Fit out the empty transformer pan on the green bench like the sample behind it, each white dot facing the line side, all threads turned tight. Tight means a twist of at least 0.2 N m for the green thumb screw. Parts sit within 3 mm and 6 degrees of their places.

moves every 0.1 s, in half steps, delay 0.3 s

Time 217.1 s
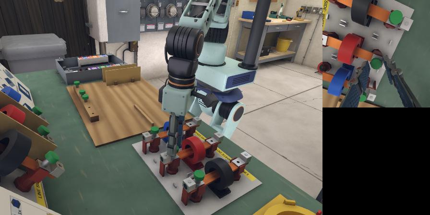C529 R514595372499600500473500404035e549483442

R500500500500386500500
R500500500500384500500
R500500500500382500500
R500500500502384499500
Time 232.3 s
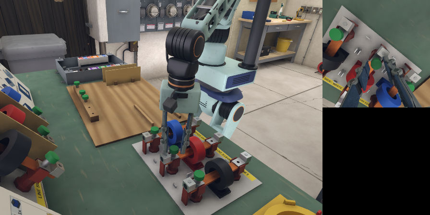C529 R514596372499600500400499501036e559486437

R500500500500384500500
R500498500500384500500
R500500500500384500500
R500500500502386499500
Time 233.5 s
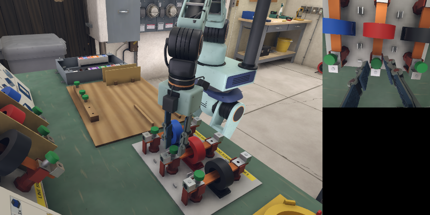C529 R514596372499600500585501447036e539482445

R500502500500384500500
R500500500499384498500
R500500500500386500500
R500500500500384500500
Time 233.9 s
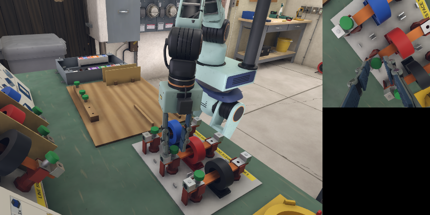C529 R514596372499600501595501531036e532483447

R501500502500384500500
R500500500500384500500
R500500500500382500500
R500500500500382500500
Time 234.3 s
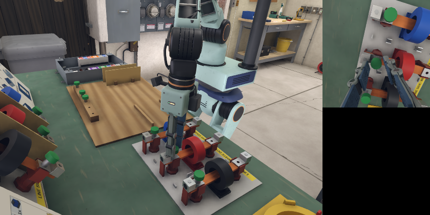C529 R514596372499600501538500592036e525485450

R500500500500386500500
R500500500500386500500
R500502500500384500500
R500502500500388500500
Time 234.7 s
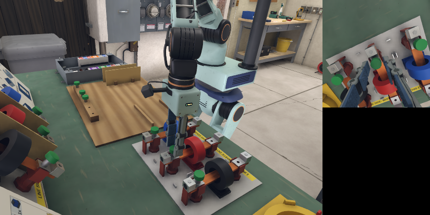C529 R514596373499600500454499589036e519488452

R500500500500412500500
R500498500500442500464
R500500500500472500500
hold
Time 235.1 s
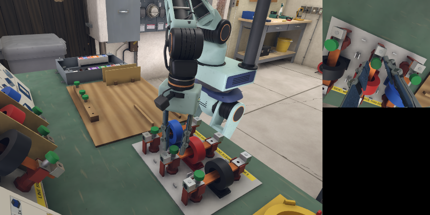C529 R514596373499600500403499526036e513492454

hold
R500500500500506500500
R500502500500536500500
R500502500500570500500
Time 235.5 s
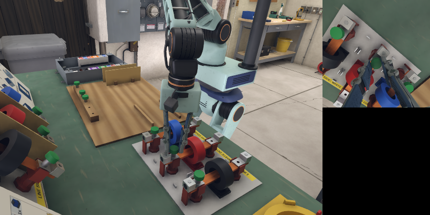C529 R514596373499600500400499507025e511493454

R500502500500596500500
R500502500500612500500
R500502500500616500500
R500502500500618500500
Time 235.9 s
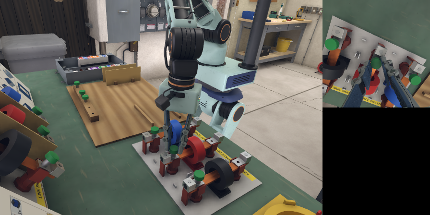C529 R514596373499600500409499542025e513492453

R500502500500616500500
R500502500500616500500
R500502500500616500500
R500502500500618500500
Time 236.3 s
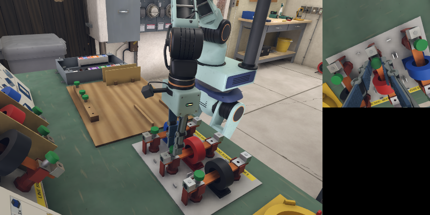C529 R514596373499600501472499596025e519488452

R498502501500618500500
R498502501500616500500
R500502500501616502500
R500502500501616502500
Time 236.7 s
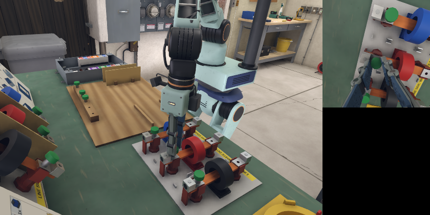C529 R514596372500600500555500583025e526485449

R500502500500616500500
R498502501500616500500
R500502500500616500500
R500502500500616500500
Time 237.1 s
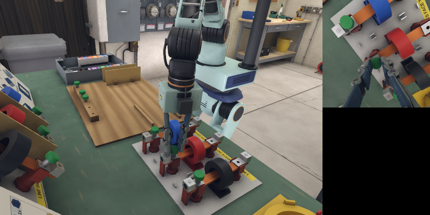C529 R514596372500600500599500511025e532483447

R500502500502616499500
R500502500502616499500
R500502500500616500500
R500502500501618502500
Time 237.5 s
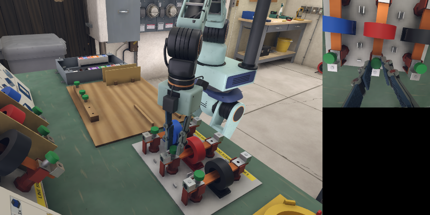C529 R514596372499600500573501432025e539482445

R500502500501616502500
R500502500501616502500
R500502500500616500500
R500502500500616500500
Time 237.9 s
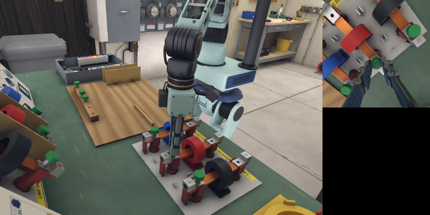C529 R514596372500600500495500400025e545483442

R500502500501618502500
R500502500501618502500
R500502500500618500500
R499502498500614500500
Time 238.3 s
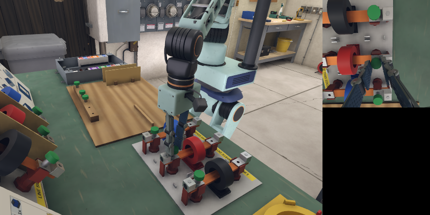C529 R514596372500600500421500438025e552484440

R500502500500592500500
R499502498500562500500
R500502500500532500500
hold
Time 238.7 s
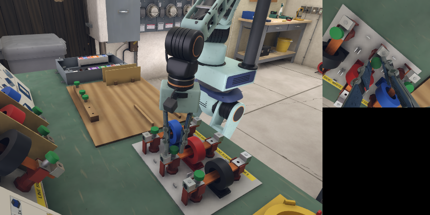C529 R514596372500600500401500516026e558486437

hold
R500502500500502500516
hold
hold
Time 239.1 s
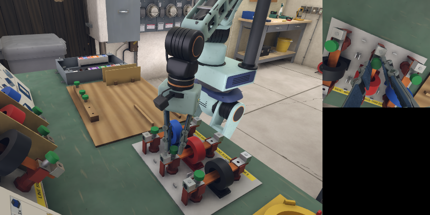C529 R514596372499600500406500535025e560487437

hold
R500496500
R500480500
R498460501500498500500
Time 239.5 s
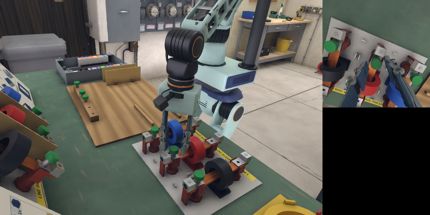C529 R514596372500600500407500536041e560487437

R489442509500492500500
R478438521500482500500
R457460544500462500500
R438488563500444500500
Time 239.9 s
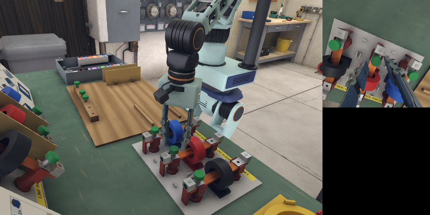C529 R514590373499600500406500535041e561485438

R424508577500434500500
R418512583500428500500
R416512585500426500500
R416512585500426500500
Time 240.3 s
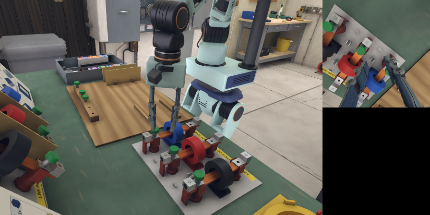C529 R503583383499600500400499504041e556478445

R416514585501426502500
R415512586501424502500
R416512585500426500500
R416514585500426500500
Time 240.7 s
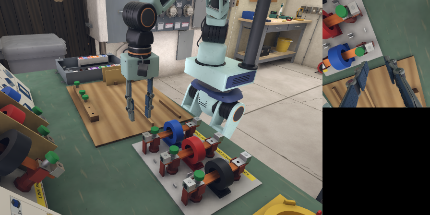C529 R485586401500600500413500451041e543473453

R415514586500426500500
R418512583500426500500
R416512585500426500500
R415512586499426503500
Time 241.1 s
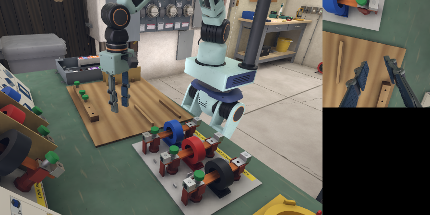C529 R467589420500600500452500412041e530472461

R415512586499424503500
R418512583501426502500
R417514582501428502500
R422512579500432500500
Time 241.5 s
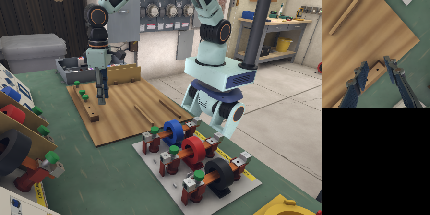C529 R448592438500600500505500400041e516474470

R436510567500442500500
R450508548501456502500
R469504529501472502500
R481502519499482503500
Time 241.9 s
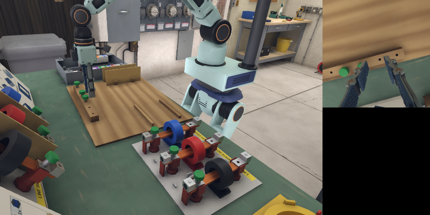C529 R432595455501600500554500416041e504480481

R490502511499490503500
R494502506
R497500502500498500500
hold
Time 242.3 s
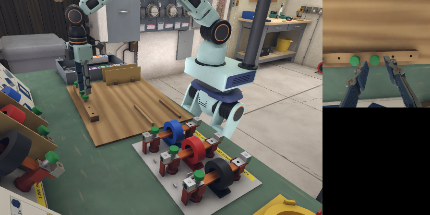C529 R425596461500600500569500428041e499483486

hold
hold
R500516500
R500530500
R502534499
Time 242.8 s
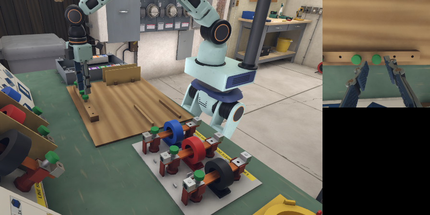C529 R425596462500600500571500429041e498483486

R499526498
R500518500
R500510500
hold
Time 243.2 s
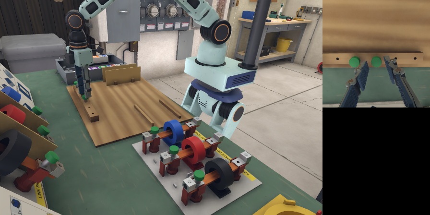C529 R425601462500600500571500429041e497485486

R500500500
R498500501500500500460
R498500501500500500460
R500500500500500500460
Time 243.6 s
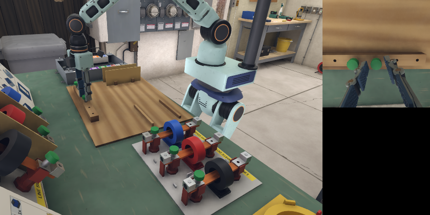C529 R425603462500600500571500429041e496487485

hold
hold
hold
hold
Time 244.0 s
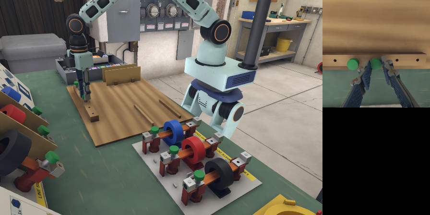C529 R425603462500600500571500429026e496487486

hold
R500484500
R500464500
R505438497500496500500
R513424491502490499500
R533438477502470499500
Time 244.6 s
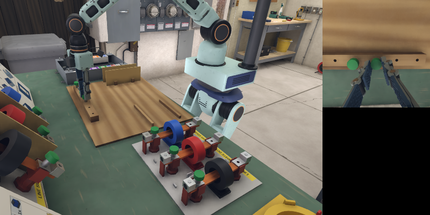C529 R425602462500600500571500429025e496486486

R555464460500450500500
R574482448500436500500
R582488443500428500500
R584490442500424500500
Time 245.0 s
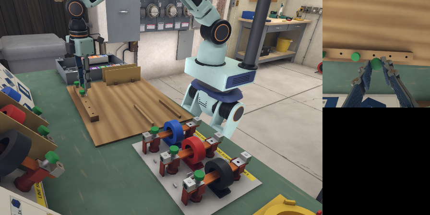C529 R428588460500600501578501437025e502479487

R583490444500424500500
R584490442501424497500
R584490442501424497500
R584492442499426498500
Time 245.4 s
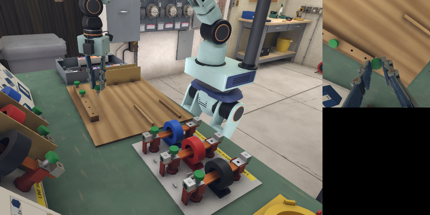C529 R445585448499600500599501484025e511471487

R584492442500426500500
R584490442500424500500
R584490442499424498500
R584490442499424498500
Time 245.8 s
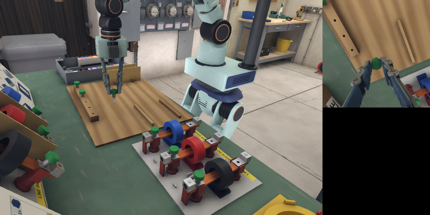C529 R463583436500600500592500539025e518466486

R584490442500424500500
R584492442500426500500
R582492443499426498500
R584490442501424497500
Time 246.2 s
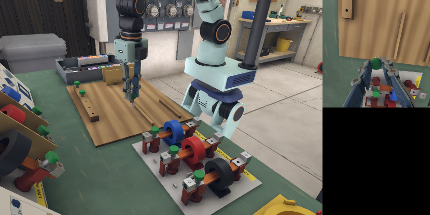C529 R481581423499600500556500583025e523464485

R584490442501426497500
R584490442500424500500
R582490443498424501500
R584490442499424498500
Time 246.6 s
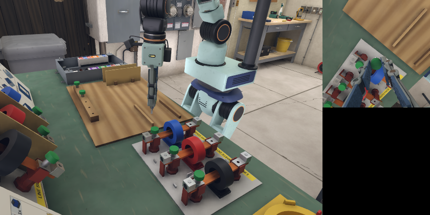C529 R499579411500600500502500600025e525464482

R584492442499426498500
R584492442499426498500
R584490442500426500500
R582490443500424500500
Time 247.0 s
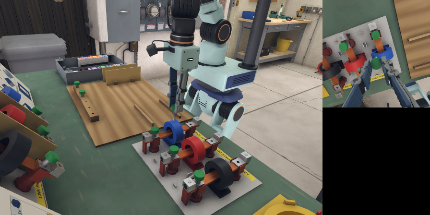C529 R517577398500600500448500585025e525466475

R582490443499424498500
R584490442499424498500
R584494442498426501500
R579510445498430501500
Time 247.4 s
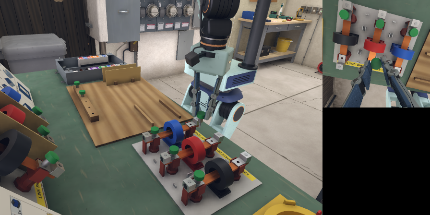C529 R536575386500600501410499544025e525471466

R569530451499438498500
R547554465499458498500
R526566481497476499500
R512556492497488499500
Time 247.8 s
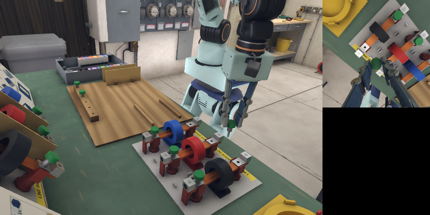C529 R554575373499600501401499490025e528480453

R503536498
R500522500
R498512501
hold
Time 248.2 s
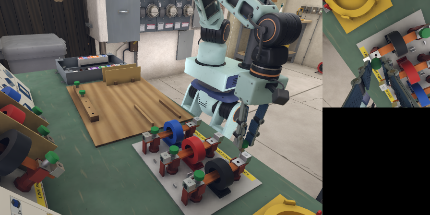C529 R561587368499600501405500468025e529488445

hold
hold
R500504500
R499508503
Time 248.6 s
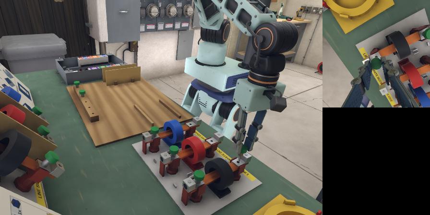C529 R561590368500600500405500468025e529489444

R499512503
R500510500
R500508500
R500506500
hold
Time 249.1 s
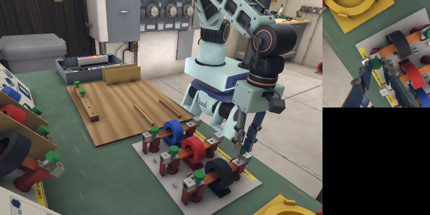C529 R560592369500600500405500468025e529489444

hold
hold
R500506500
R500514500
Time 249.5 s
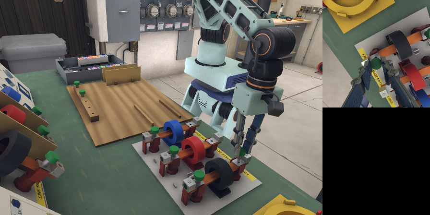C529 R560593369500600500405500468025e529490444

R500518500
R500514500500506500500
R500508500501536502500
R500504500501570502500
R500504500501596502500
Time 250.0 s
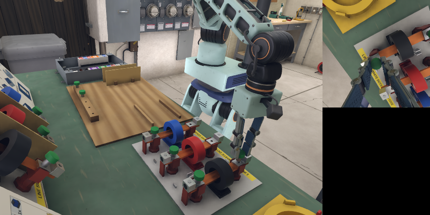C529 R561596369500600500405500468026e528491443

R500504500501610502500
R500504500501616502500
R500504500501620502500
R500504500501620502500
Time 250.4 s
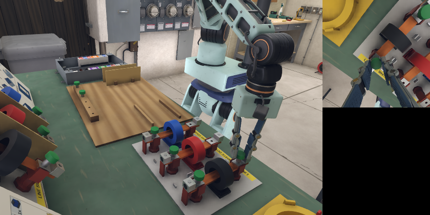C529 R561596368500600500401500512025e532489443

R500504500501618502500
R500504500501616502500
R500504500501620502500
R500504500501618502500
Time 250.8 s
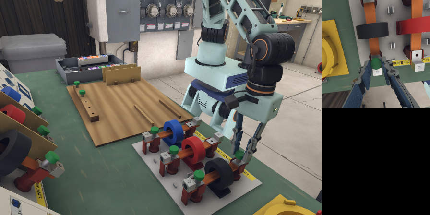C529 R561596368499600500445499584025e539485443

R500504500500618500500
R498504501500618500500
R498504501500618500500
R498504501501618502500
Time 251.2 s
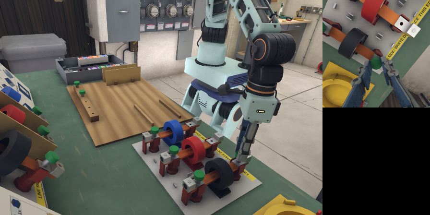C529 R561596368499600500528500596025e546482443

R498504501501618502500
R498504501500618500500
R498504501500618500500
R498504501500616500500
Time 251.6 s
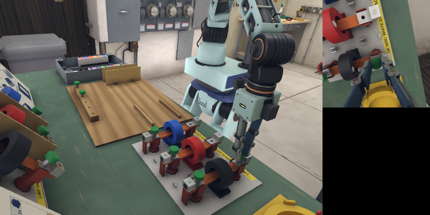C529 R561596368499600500591501540025e554480443

R498504501500618500500
R498504501500618500500
R498504501500618500500
R498504501500618500500
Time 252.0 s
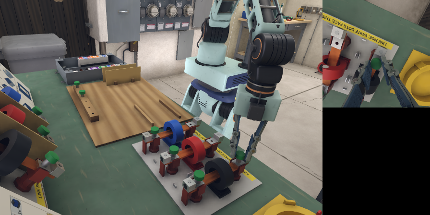C529 R560596368499600500590501456025e561479443

R500504500500620500500
R500504500501618502500
R500504500501618502500
R500504500500618500500
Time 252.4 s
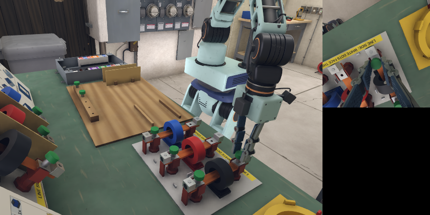C529 R560596368499600500525500403025e568479443

R500504500500618500500
R500504500501616502500
R500504500501612502500
R500504500501590502500
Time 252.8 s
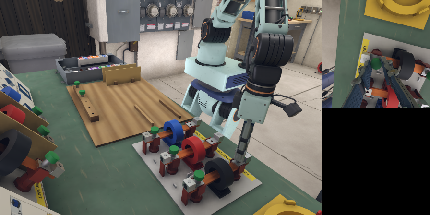C529 R560596368499600500442500419025e575481442

R500504500500560500500
R500504500500532500500
hold
hold
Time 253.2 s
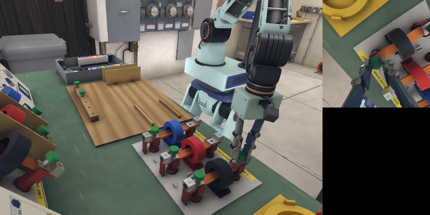C529 R561595368499600500402499483025e582483442

R500504500500500500510
hold
hold
hold
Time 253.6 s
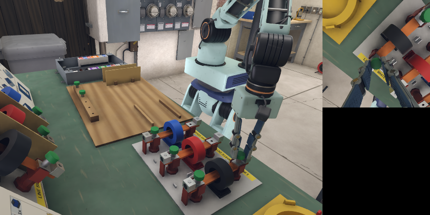C529 R561595368499600500400499497025e583483442

R500498500500494500500
R500496500500464500500
R500494500500432500500
R497496499500406500500
